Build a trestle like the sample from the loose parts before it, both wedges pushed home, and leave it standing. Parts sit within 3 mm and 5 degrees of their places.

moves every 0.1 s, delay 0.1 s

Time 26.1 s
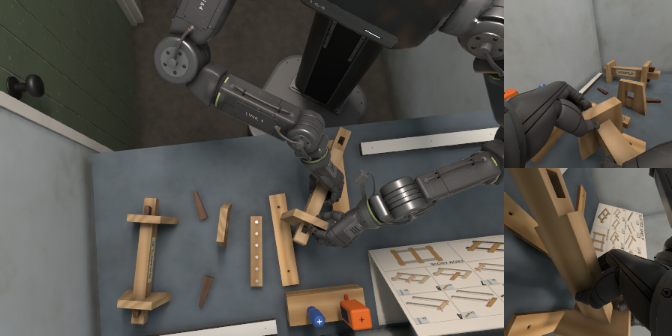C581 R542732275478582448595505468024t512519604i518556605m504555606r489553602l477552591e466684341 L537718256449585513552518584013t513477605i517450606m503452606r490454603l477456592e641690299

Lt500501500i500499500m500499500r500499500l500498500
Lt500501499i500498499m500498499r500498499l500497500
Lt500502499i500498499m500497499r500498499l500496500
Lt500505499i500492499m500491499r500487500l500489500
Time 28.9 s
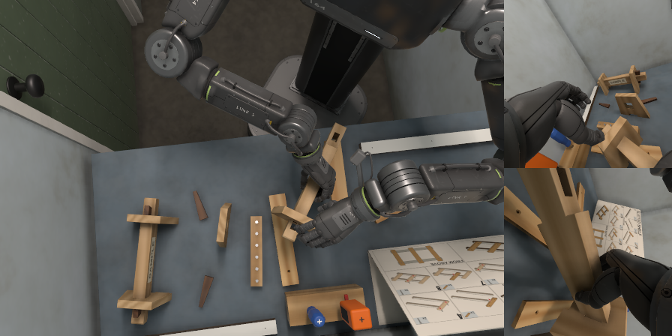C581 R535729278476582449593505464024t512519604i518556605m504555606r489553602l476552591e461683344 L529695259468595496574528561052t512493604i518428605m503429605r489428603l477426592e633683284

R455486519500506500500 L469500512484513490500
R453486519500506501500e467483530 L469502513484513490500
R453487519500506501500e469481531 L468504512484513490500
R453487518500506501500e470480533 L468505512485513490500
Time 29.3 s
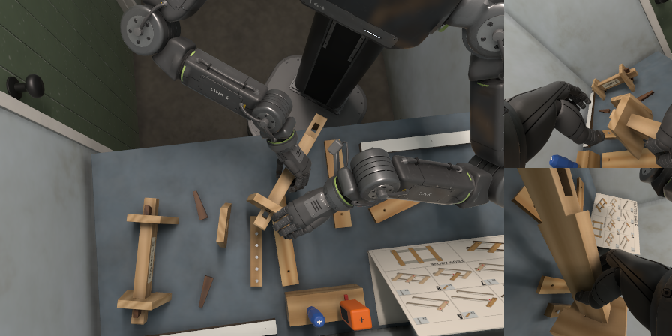C581 R520725284472582451590505458024t512519604i518556605m504555606r489553602l476552591e450679353 L519696262478596483585528544052t512493604i518428605m503429605r489428603l477426592e621685280

R453488518500506500500e473480535 L468507512485513490500
R453488518500506500500m500491496r501493497l502498500e475479536 L468509512484513490500
R453489519500506500500e477478537 L469511511484513490500
R454488519500506501500e479477538 L469512511484513490500
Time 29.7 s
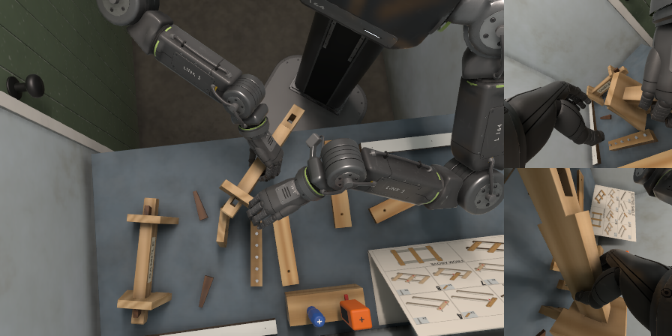C581 R504721289469583453587505452024t512519604i518556605m503555605r489553602l477552592e441672365 L508698265486594468594523525052t512493604i518428605m503429605r489428602l477426592e608686277

R454489519500506501500e482477538 L469514511484513490500
R454488518500507501500e485476538 L470516510484513490500
R454488518500507500500 L470518509484513490500
R454489517500507500500 L471521508484513491500
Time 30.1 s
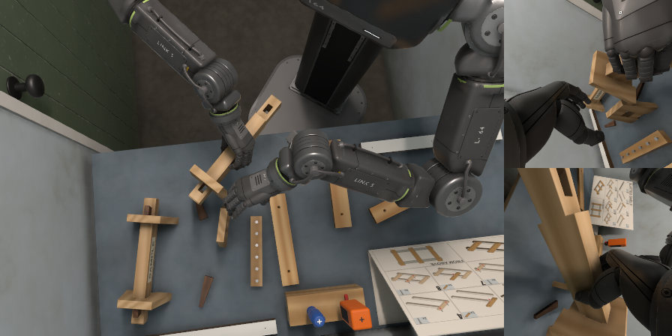C581 R485717296465582456583505444024t513518604i518556605m503555605r490553602l477552592e433663382 L496704268492587451599512505052t512493604i518428605m503429605r489428603l477426592e594686275

R456490517500506500500 L472524507485512491500
R461490515500506500500r501494498l500499500 L474528505485512491500
R468491513500505501500 L476533504485513491500
R477493510500504501500 L481535501486512491500
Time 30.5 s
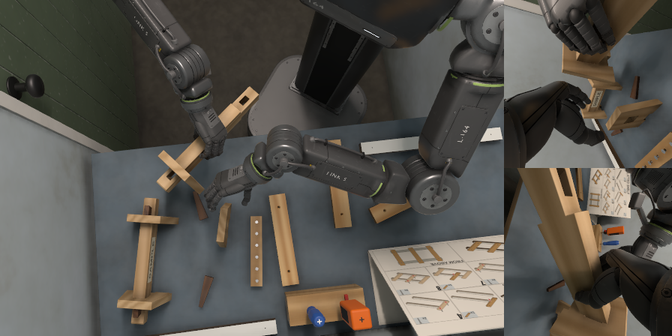C581 R472715301463583458579505439024t513518604i518556605m503555605r490553602l477552592e431657391 L487712269493579439600502491052t512493604i518428605m503429605r489428603l477426592e587686276

R487496506500503501500 L487533499489509493500
R494497503 L494525497493506496500
hold
hold
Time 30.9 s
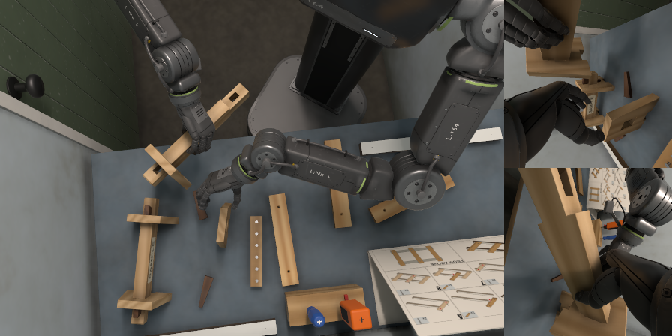C581 R467714303461582459577506437024t513518604i518556605m503555605r490553602l477552592e431654396 L482722268492571430598493481052t513493604i518428605m503429605r489428603l477426592e582687278

hold
hold
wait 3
R503499500 L503499500
hold
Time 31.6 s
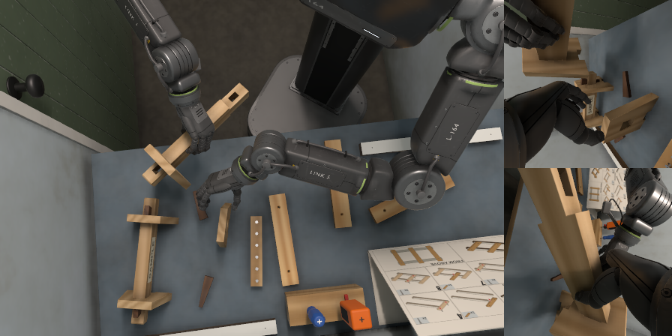C581 R467714303461582459577506437024t513518604i518556605m503555605r490553602l477552592e431654396 L482723268492571430598493481052t513493604i518428605m503429605r489428603l477426592e582688279

R503498500
hold
L501500500
hold
L501500500t500497500i500502500m501502500r500502500l500502500
L501507496t500494500i500505500m501505500r500505500l500505500
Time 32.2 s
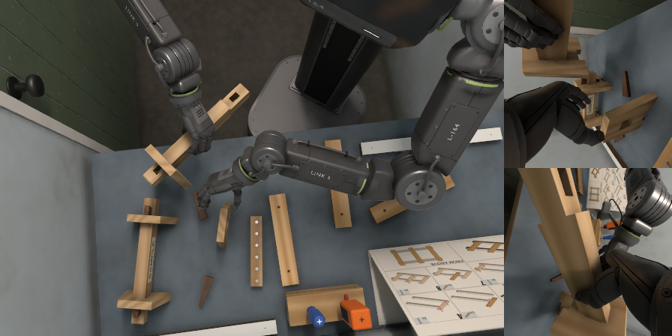C581 R467714303461582459577506437024t513518604i518556605m503555605r490553602l477552592e431654396 L483723268492571430598493481052t513493604i518429605m503429605r489428603l477426592e582688279

L501516492499499500500i500505500l500505500
L501525488t500495500i500505500m500505500r500505500l500505500
L500528487t500496500i500505500m500505500r500505500l500505500
L500525489t500496500i500505500m500504500r500505500l500505500
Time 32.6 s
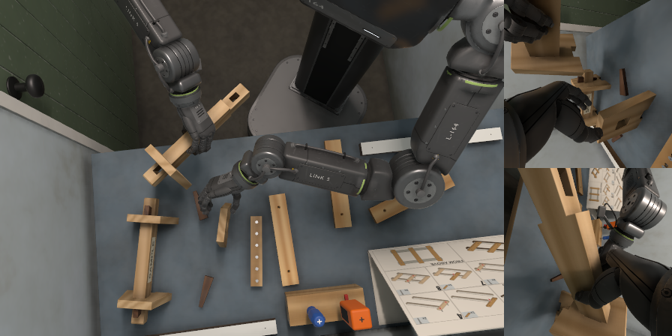C581 R467713303461582459577506437024t513518604i518556605m503555605r490553602l477552592e431654396 L482729265493571430598492482040t513487604i518435605m504434605r489434603l477433592e582689280

L501519491t500496500i500505500m500504500r500506500l500505500
L502511495t500496500i500505500m500504500r500506500l500505500
L502505498t500496500i500505500m500504500r500506500l500505500
Lt500496500i500505500m500504500r500506500l500505500
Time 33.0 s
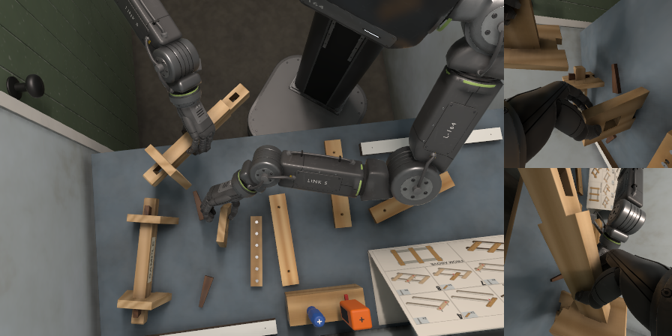C581 R467714303461582459577506437024t513518604i518556605m503555605r490553602l477552592e431654396 L482735262492571430598492482029t513482604i518441605m504440605r489441603l477440592e582691281

L501500500t500496500i500505500m500504500r500506500l500505500
Lt500496500i500505500m500504500r500506500l500505500
Lt500496500i500505500m500504500r500506500l500505500
Lt500496500i500505500m500504500r500506499l500505500
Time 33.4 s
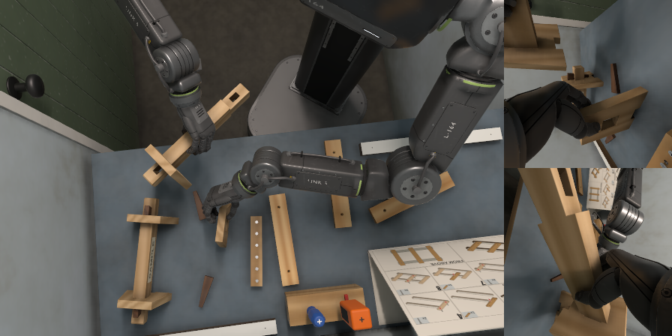C581 R467714303461582459577506437024t513518604i518556605m503555605r490553602l477552592e431654396 L482736262492571430598492482020t513478604i518446605m504444605r489448603l477445592e582691281

Lt500501500m500504500r500506499l500505500
Li500500499m500504500r500501500l500505500
Lm500504500l500505500
Lt500498500i500499500m500504500l500505500
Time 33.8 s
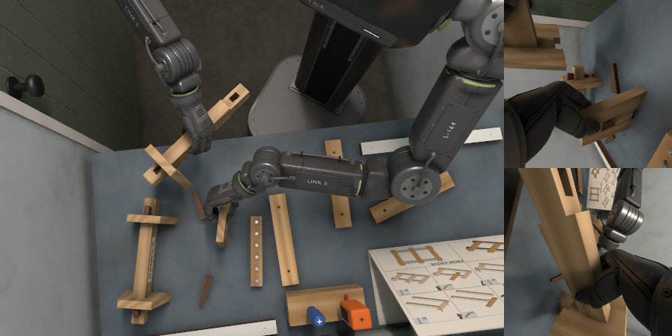C581 R467714303461582459577506437024t513518604i518556605m503555605r490553602l477552592e431654396 L482736262492571430598492482017t513479605i518450605m504449605r489453602l477451592e582691281

Li500499500m500505500
Lt500493499i500501500m500501500r500502499l500498500
Lt501481495i500507498m500503498r500503499
Lt502471489i499513495m500506496r501504498
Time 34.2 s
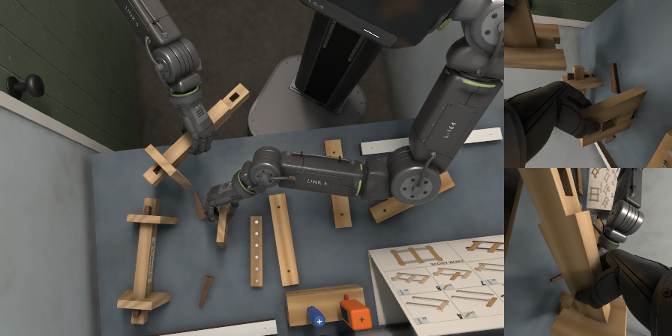C581 R467713303461582459577506437024t513518604i518556605m503555605r490553602l477552592e431654396 L482736262492571430598492482015t513478605i518449605m504451606r489453602l476454592e582691281

Lt503470487i499514494m500509495r501505498
Lt503470487i499516494m500511495
Li500516493l500502500
L501494501t502471487m501511495
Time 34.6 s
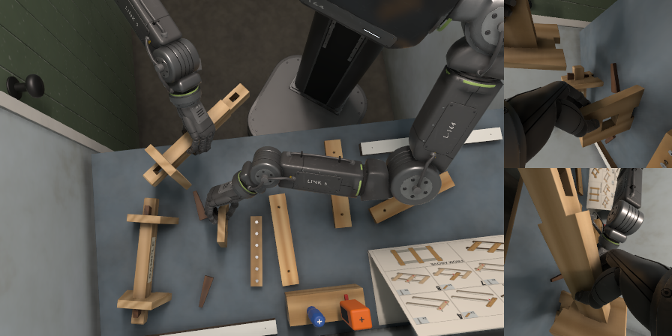C581 R467713303461582459577506437024t513518604i518556605m503555605r490553602l477552592e431654396 L482736262492571430598492482012t514475604i517449605m503451605r489453602l476453592e582691281

L501485501e500493493
L502472501500501501500e501488488
L503458501500503501500
L504447502500506500500
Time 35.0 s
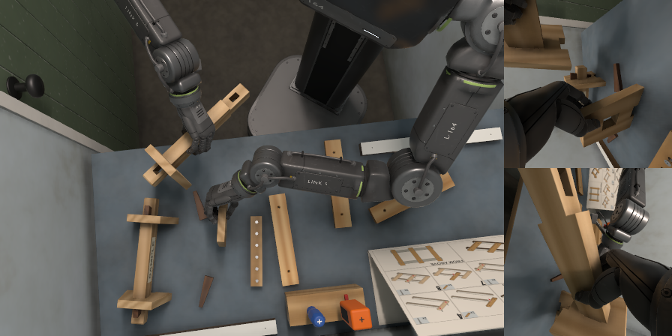C581 R467714303461582459577506437024t513518604i518556605m503555605r490553602l477552592e431654396 L482732262492571430598492481012t515475604i519450605m503452605r490454602l476455592e582689279

L505441503500508500500
L506439505500511500500t500470486r500503499
L507438507500513500500
L509438509500516500500
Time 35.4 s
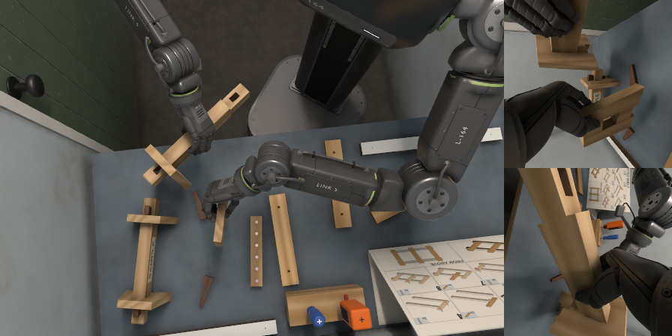C581 R467714303461582459577506437024t513518604i518556605m503555605r490553602l477552592e431654396 L483711263485571431596493471012t515475604i519450605m503452605r489454602l476455592e585678271

L512440512500518500500
L514443513500519500500
L516447515500520500500
Rt501535486m501492497r500494498l501498499 L517452517500521500500e518465485
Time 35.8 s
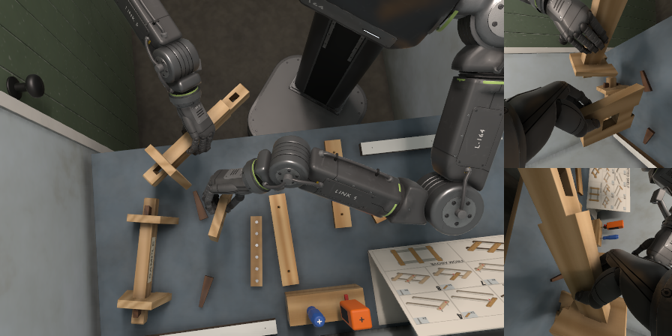C581 R467714303461582459577506437024t513518604i518556605m503555605r490553602l477552592e431654396 L486691267471571435588493452012t515475604i519450605m503452605r489454602l476455592e590667265

L518455518500521500500
L519459520500521500500
L520463521500521500500t499470487r501504498
R502498499 L521467523500521500500
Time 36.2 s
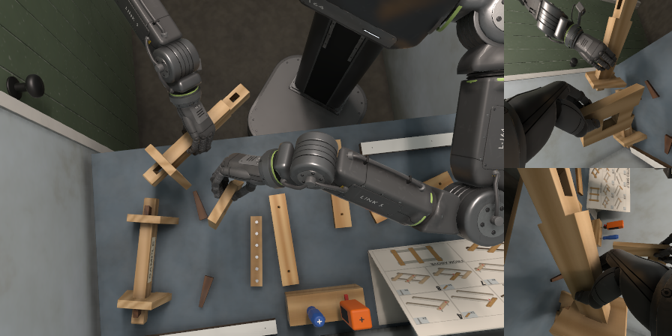C581 R467714303461582459577506437024t513518604i518556605m504555605r489553602l477551591e431654396 L491677273456571444574492433012t515475604i519450605m503452605r489454602l476455592e597657261

R503497495500497500500 L523470524500522500500
R506497486500493500500 L525475526501522500500
R510499473500488500500 L527480529501522500500
R516501460500485501500 L529486531501521500500
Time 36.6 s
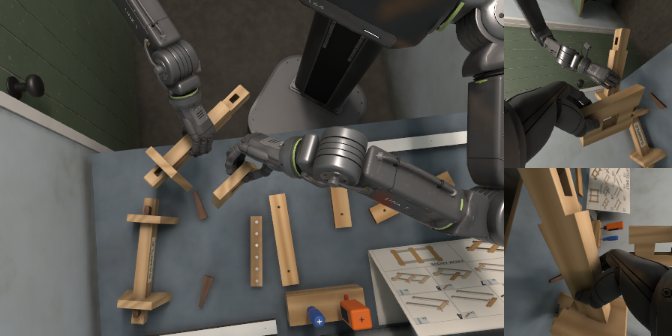C581 R468713300463583458580506441024t513518604i518556605m504555605r489553602l477551591e430654392 L498667282444571457555492417012t514475604i519450605m503452605r490454602l476455592e603652260

R524504450500482501500e502500442 L532492533500521500500
R531505447500480501500 L534501535500520501500
R536507448500479500500 L537511537501520500500
R541509451500478500500 L537521538501518500500
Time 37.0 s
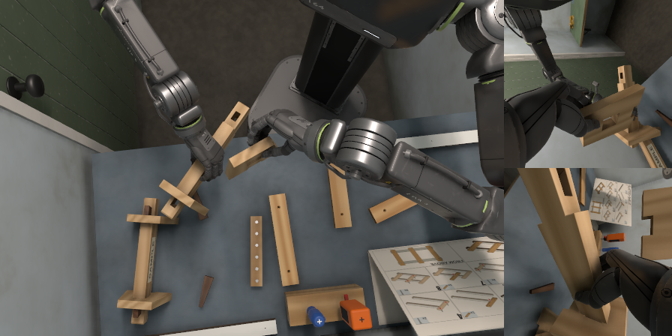C581 R475715285471583452590506456024t513518604i518556605m504555605r489553602l477551591e431655377 L507665292436571469536492407012t514475604i519450605m503452605r490454602l476455592e608652261

R545510455500478500500 L536531537501516500500
R549512460500478501500 L533539533501513500500
R553513466500478501500 L529545528500510500500
R557515473500478500500 L526550523500508500500e527519515
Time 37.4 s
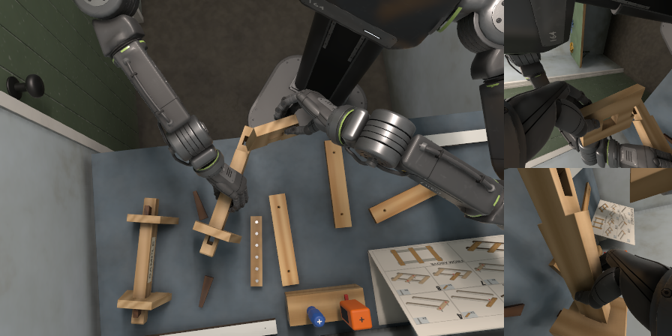C581 R489719269484583447598507480024t513518604i518556605m504555605r489553602l477551591e438655355 L518674304431570482518493402012t514475604i519450605m503452605r490454602l476455592e617657264

R560515479500478500500 L522553519500506500500t499470487m501511494
R561516484500479500500e539521461 L519555515500505500500
R562517490500479500500e541521464 L516557512
R563518496500479500500e541521470 L514558508500503499500
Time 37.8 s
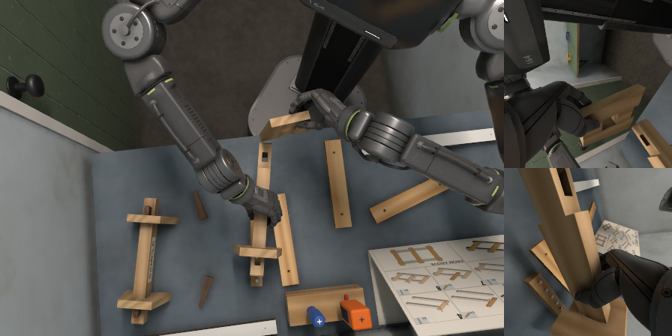C581 R512726259499584445599507509024t513518604i518556605m504555605r489553602l477551591e454664337 L527695311430570488509493401012t514476604i519450605m503452605r490454602l476455592e628666271

R562519501500480500500e542522474 L512559505
R559521506500481500500e541521479 L510558503500502499500
R554522509500482500500e540521483 L508557501
R544521510500485500500e535518488 L506551500
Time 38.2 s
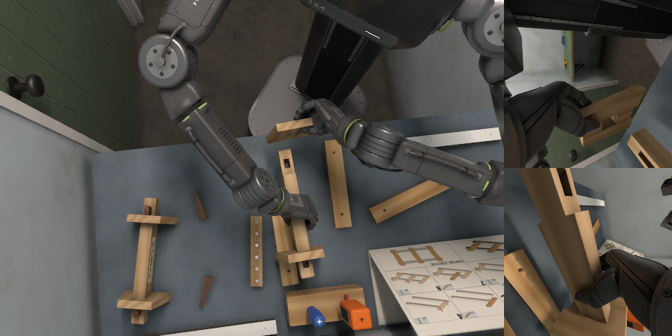C581 R533733259511584447594507532024t513518604i518556605m504555605r489553602l477551591e467671330 L531715312430571490507493400012t514476605i519450605m503452605r490454602l476455592e631672276

R530518509500488500500e526515493 L504541499
R516513507500492500500e517511497 L503528499
Re509506498
R502501503 L500505501
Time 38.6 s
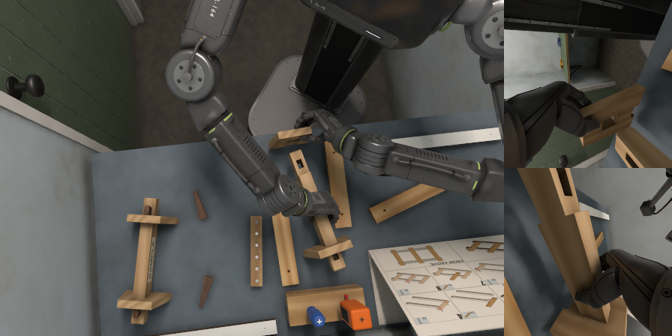C581 R543739262519584449589507545024t513518604i518556605m504555605r489553602l477551591e475675328 L532728312430571491506493400012t514476605i519450605m503452605r490454602l476455592e632676278

R500499502
hold
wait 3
R498498502 L498499502
hold
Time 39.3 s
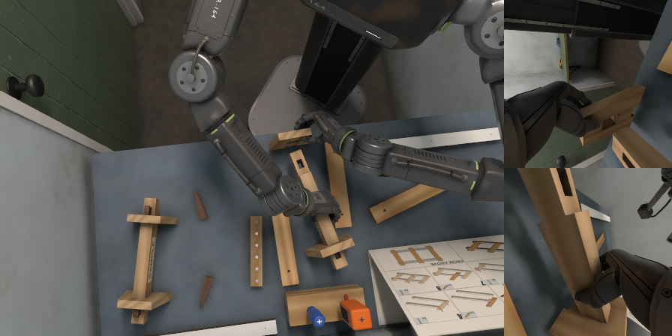C581 R544740262519584449589507545024t513518604i518556605m504555605r489553602l477551591e475675328 L532729312430571490506493400012t514476605i519450605m503452605r490454602l476455592e632676278

R498498502 Lt498470487i498516494m501512494r501503499
L499499502
hold
hold
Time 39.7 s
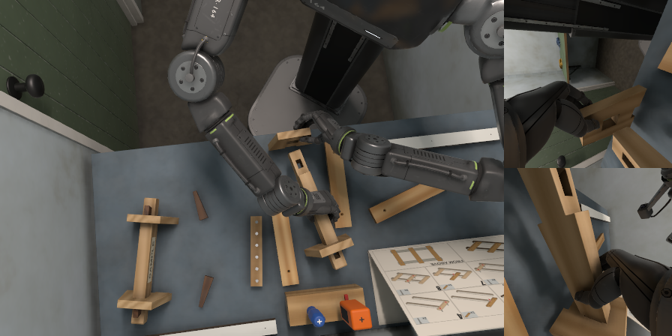C581 R543740262519584449589507545024t513518604i518556605m504555605r489553602l477551591e474675328 L532729312430571490506493400012t513476605i519450605m503452605r490453602l476455592e631676278

L502499498499502501500
L504499493499503501500
L505500489499503501500
L505500488499503501500
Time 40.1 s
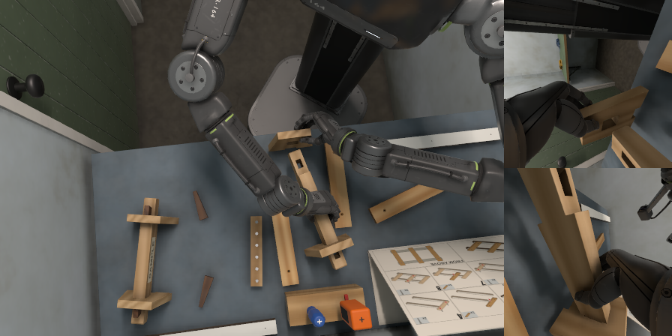C581 R543740262519584449589507545024t513518604i518556605m504555605r489553602l477551591e474675328 L532729310429570492504492400012t512476605i519451605m503452605r490453602l476455592e632675277

L503499491
L502499493
L501499495t500469486i497515493
L500500496
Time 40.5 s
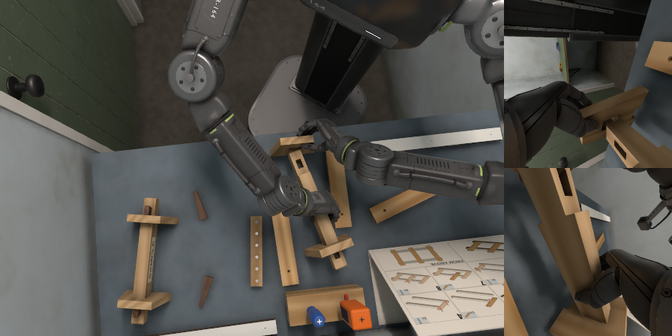C581 R543740262519584449589507545024t513518604i518556605m504555605r489553602l477551591e474675328 L534729307429570493502492400012t512476605i519451605m503452605r490453602l476455592e633673277

L498499497
L496499498t501469486i501514494m501512493
L495499499
L494499499500499500500
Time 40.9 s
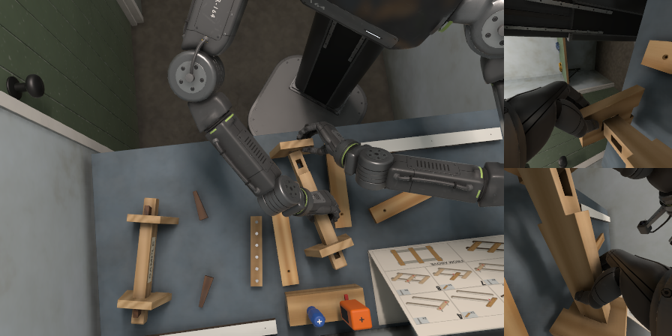C581 R543740262519584449589507545024t513518604i518556605m504555605r489553602l477551591e474675328 L533729305429570493502492400012t512476604i516450605m502452605r490453602l476455592e632674277

L495499501500493500500m502513493
L497499503500487500500
L499500505499482500500
L500499505499481501500
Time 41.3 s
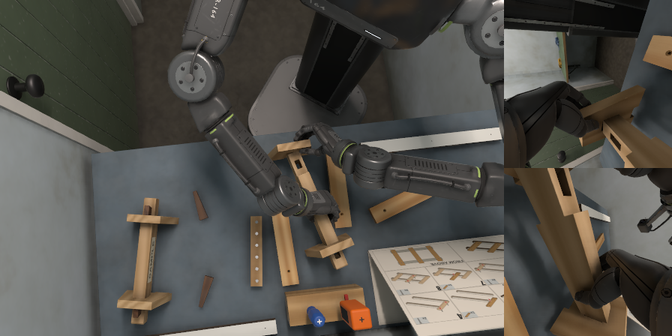C581 R543740262519584450589507545024t513518604i518556605m504555605r489553602l477552591e474675328 L532729304430570488509492401012t512476604i517450605m502452605r490453602l476455592e632674277

L501498503500486501500
L501498500
hold
hold
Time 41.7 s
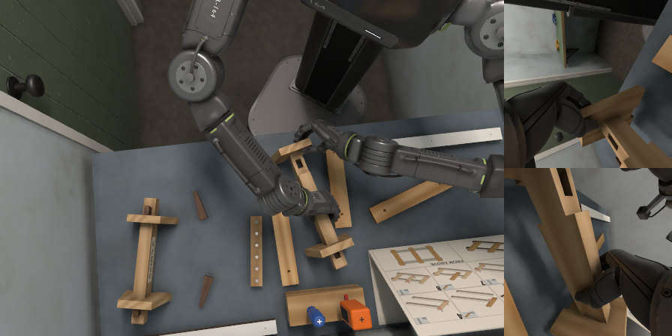C581 R543740262519584449589507545024t513518604i518556605m504555605r489553602l477552591e474675328 L532729305432570476526492404012t512476604i517450605m502452605r490453602l476455592e635675280

hold
hold
L502499499498500499500
L504500495497499499500
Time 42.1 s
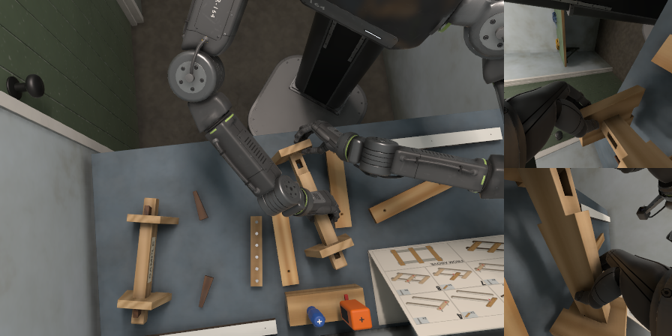C581 R543740262519584450589507545024t513518604i518556605m504555605r489553602l477552591e474675328 L532729304432570476526492404012t512476604i517450605m502452605r490453602l476455592e635675280

L505500489
L506500485
L507499483
L507499483
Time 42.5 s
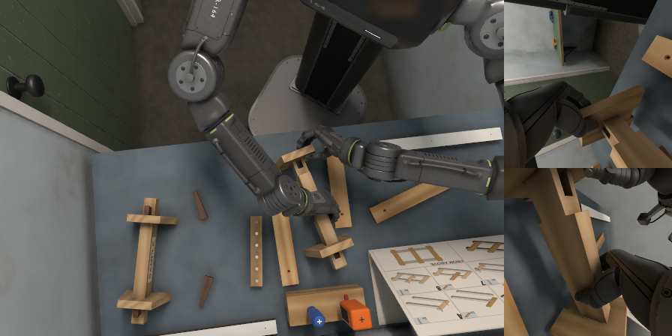C581 R543740262519584449589507545024t513518604i518556605m504555605r489553602l477552591e474675328 L534729300433570474527489404012t512476604i517450605m502452605r490453602l476455592e637673280

L506499484
L506499486
L504499490500500500500
L503499492
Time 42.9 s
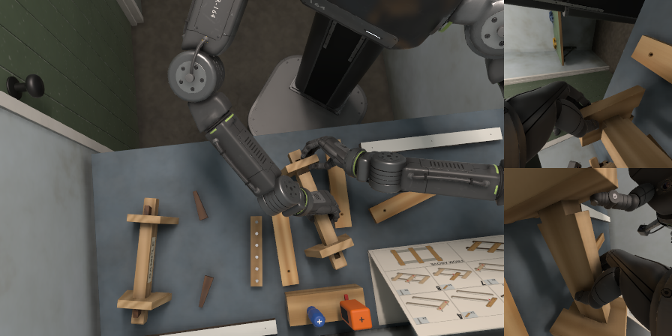C581 R543740262519584449589507545024t513518604i518556605m504555605r489553602l477552591e474675328 L536729294433570474527490404012t512476604i517450605m502452605r490453602l476455592e639670279

L502499494501500500500
R499499502499500500500 L502501495
R499506502 L502507499
R500512503498500500500 L501514502
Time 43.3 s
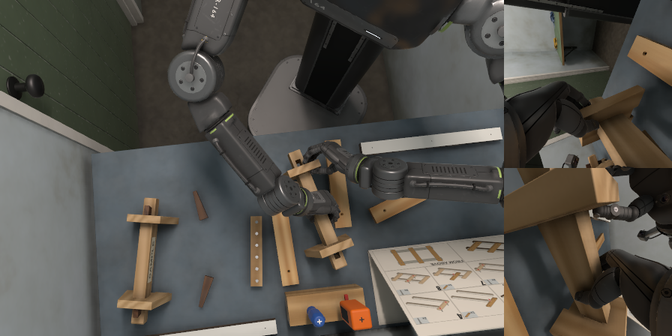C581 R543740262519584449589507545024t513518604i518556605m504555605r489553602l477552591e474675328 L537730292433570475527491404012t512476604i517450605m502452605r490453602l476455592e639669279

R500514503 L500516502499500500500
R500512503 L500514502
R500508502 L500509501
R500505501 L500505500
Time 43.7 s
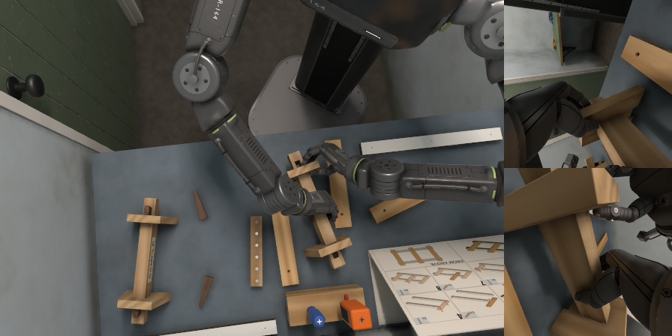C581 R543745262519583448589508545024t513518604i518556605m504555605r489553602l477551591e476678329 L537735292433570474526490404012t512476604i517450605m502452605r490453602l476455592e639671280

L500502500
hold
hold
Rt500535486r501493497l500499500
Lt502470487r499503499
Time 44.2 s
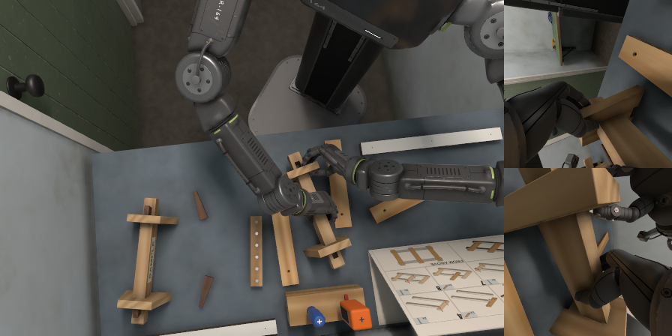C581 R543746262519583448589508545024t513518604i518556605m504555605r490553602l477552592e477679329 L537736292433570474526490404012t512476604i517450605m502452605r489453602l476455592e638671280

hold
R500500502t499519495i499490497m500496498r500497499 L500500501t501484495i500508497m501507497r500502499
Rt501500500i500499500m500499500r499500500l501500500 Lt499500500i500501500m500501500r501500500
Rt500499500i500501500m500501500r500501500l500501500 Lt500501500i500499500m500499500r501499500l500499500
Rt500499500i501502500m500502500r500502500l500502500 Lt500501500i500498500m500498500r500498500l500498500
Rt500500499i500502500m500503500r500503500l500503500 Lt500501500i500498500m500498500r500497500l500497500
Rt500499500i500503500m500503500r500503500l500503500 Lt500502500i500498500m500498500r500497500l500496500
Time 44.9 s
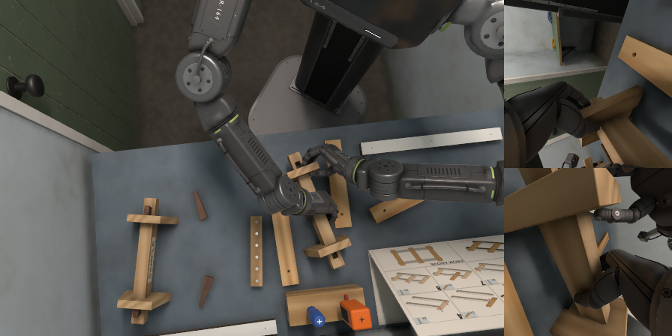C581 R543746262519583448589508545029t513515605i518557606m504556605r489554602l477553592e477679329 L538736292433570474527490404016t512478605i517448605m501450605r490452602l476454592e638671280

Rt500494500i500508500m500508500r500510500l500511500 Lt500506499i500491500m500491499r501492500l500489500
Rt500491500i500512500m500513500r500513500l499517500 Lt500510500i500486500m500486500r500487500l500483500
Rt500489500i500514500m500515500r500512501l499518500 Lt501511500i500485500m500485500r500484500l500481500
Rt500493500r500511500l501512499 Li500491500
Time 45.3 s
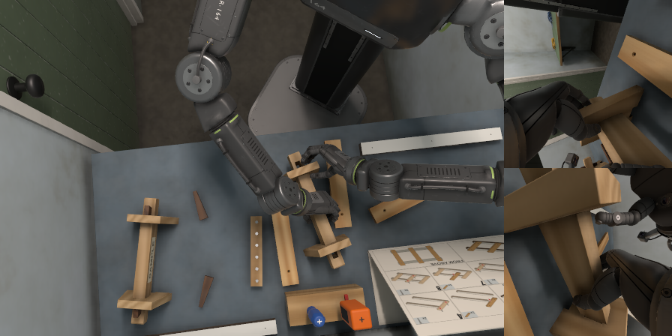C581 R543746262519583448589508545042t513510605i518566606m504565605r489564602l476564592e477679329 L538736291433570474527490404031t512484604i517439605m501441605r490443602l476442592e638671280

Lm502494500r500492500l501493499
hold
hold
Rt500501500l499503499
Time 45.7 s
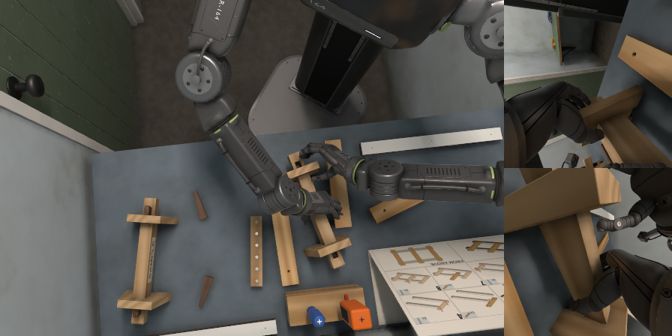C581 R543746262519583448589508545059t513503605i518575606m504575605r489575602l478574592e477679329 L537736291433570474527490404048t513491605i517430605m503430605r490430603l477429591e638671280

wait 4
R499494503 L502495502
R498487505 L505488503
R497478508 L508480505
R496472510e480482500 L511474506
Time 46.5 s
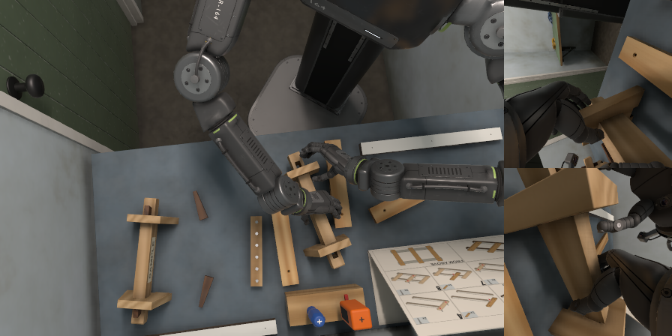C581 R543744262519583448589508545058t513504605i518575606m504575605r489575602l477575592e476678329 L538735292433570474527490404048t513491605i517430605m503430605r490430603l477428591e639671280

R497470511e480481500 L512472507
R497472510e483482500 L511475506
R498479508e488488500 L508481504
Re494494500
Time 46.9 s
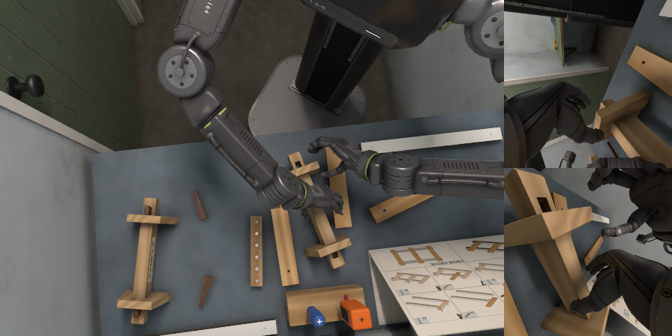C581 R542734265518583448589508545058t513504605i518575606m504575605r489575602l477575592e468671329 L543725293433570474527490404048t513491605i517430605m503430605r490430603l477428591e645664281

L501495502
hold
hold
hold
